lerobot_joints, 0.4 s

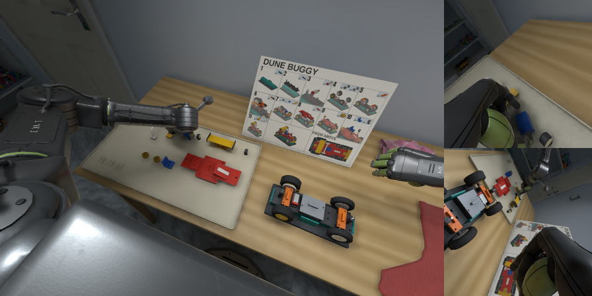R joints 40 68 -45 99 114 -55 -90, 475 -269 160, 43 17 -89, -7 99 16, 0, tips 21 44 80, 17 48 124, 6 43 75, -10 40 66, -22 39 60. L joints 67 54 -97 101 34 -82 135, 492 344 33, 18 -7 -98, -36 -93 0, 29, tips 15 -17 124, 15 -77 126, 6 -43 75, -10 -40 66, -21 -39 59. Torso joints 445. Base. Head 22 55. Camera 90 27 623, 53 22 -82, 38 -93 0
{"right_j1.pos": 40.0, "right_j2.pos": 68.0, "right_j3.pos": -45.1, "right_j4.pos": 99.4, "right_j5.pos": 114.2, "right_j6.pos": -54.8, "right_j7.pos": -90.0, "right_grip.pos": 0, "right_thumb_x.pos": 20.8, "right_thumb_y.pos": 44.5, "right_thumb_z.pos": 80.0, "right_index_x.pos": 17.2, "right_index_y.pos": 47.6, "right_index_z.pos": 124.5, "right_middle_x.pos": 5.7, "right_middle_y.pos": 43.1, "right_middle_z.pos": 74.6, "right_ring_x.pos": -9.8, "right_ring_y.pos": 40.3, "right_ring_z.pos": 66.2, "right_little_x.pos": -22.4, "right_little_y.pos": 39.0, "right_little_z.pos": 59.6, "left_j1.pos": 66.9, "left_j2.pos": 54.3, "left_j3.pos": -97.4, "left_j4.pos": 101.3, "left_j5.pos": 33.5, "left_j6.pos": -82.0, "left_j7.pos": 134.6, "left_grip.pos": 30, "left_thumb_x.pos": 15.0, "left_thumb_y.pos": -16.5, "left_thumb_z.pos": 124.4, "left_index_x.pos": 15.3, "left_index_y.pos": -77.0, "left_index_z.pos": 125.5, "left_middle_x.pos": 6.1, "left_middle_y.pos": -43.4, "left_middle_z.pos": 74.8, "left_ring_x.pos": -9.8, "left_ring_y.pos": -40.4, "left_ring_z.pos": 65.8, "left_little_x.pos": -21.0, "left_little_y.pos": -38.6, "left_little_z.pos": 59.3, "t1.pos": 444.5, "forward.pos": 0.0, "left.pos": 0.0, "turn_left.pos": 0.0, "pan.pos": 22.3, "tilt.pos": 54.7}

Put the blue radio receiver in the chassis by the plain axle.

{"right_j1.pos": 40.0, "right_j2.pos": 68.0, "right_j3.pos": -45.1, "right_j4.pos": 99.4, "right_j5.pos": 114.2, "right_j6.pos": -54.8, "right_j7.pos": -90.0, "right_grip.pos": 0, "right_thumb_x.pos": 20.8, "right_thumb_y.pos": 44.6, "right_thumb_z.pos": 80.0, "right_index_x.pos": 17.1, "right_index_y.pos": 47.5, "right_index_z.pos": 124.7, "right_middle_x.pos": 5.9, "right_middle_y.pos": 43.6, "right_middle_z.pos": 74.9, "right_ring_x.pos": -9.8, "right_ring_y.pos": 40.3, "right_ring_z.pos": 66.1, "right_little_x.pos": -22.4, "right_little_y.pos": 39.0, "right_little_z.pos": 59.5, "left_j1.pos": 65.3, "left_j2.pos": 53.5, "left_j3.pos": -97.6, "left_j4.pos": 99.8, "left_j5.pos": 32.3, "left_j6.pos": -80.8, "left_j7.pos": 135.4, "left_grip.pos": 30, "left_thumb_x.pos": 14.4, "left_thumb_y.pos": -16.4, "left_thumb_z.pos": 124.4, "left_index_x.pos": 15.3, "left_index_y.pos": -77.2, "left_index_z.pos": 125.5, "left_middle_x.pos": 6.1, "left_middle_y.pos": -43.4, "left_middle_z.pos": 75.2, "left_ring_x.pos": -9.9, "left_ring_y.pos": -40.4, "left_ring_z.pos": 65.7, "left_little_x.pos": -20.7, "left_little_y.pos": -38.6, "left_little_z.pos": 59.3, "t1.pos": 444.5, "forward.pos": -0.1, "left.pos": -0.1, "turn_left.pos": 0.0, "pan.pos": 22.2, "tilt.pos": 54.7}
